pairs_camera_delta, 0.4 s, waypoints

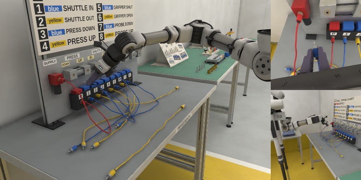R -185 -36 963, -66 62 41, 27 -32 91, 14. Base. Camera 488, -3 -94 -33

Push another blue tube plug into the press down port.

position x=-41 y=-31 z=+40 rotation rx=+0.9 ry=+14.4 rz=+5.1 grip=-14
